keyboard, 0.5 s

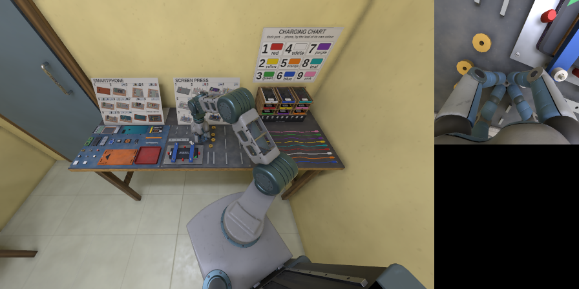R -99 702 593, 0 100 0, -93 0 38, 11, tips 0 -15 157, 15 0 156, 0 15 156, -16 0 156. Base. Head -27 52. Camera 719, 0 79 62, 100 0 0

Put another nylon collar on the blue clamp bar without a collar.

> a11 r27 s4 x11
